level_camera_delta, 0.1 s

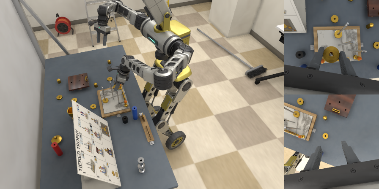R -308 813 1259, -19 96 -22, -76 0 65, 50. L -194 916 933, -43 90 -1, -2 0 100, 40. Base. Camera 1106, -3 73 68, 100 4 0

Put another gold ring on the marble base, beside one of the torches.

R500500500 L499507504500500500461 B500500500
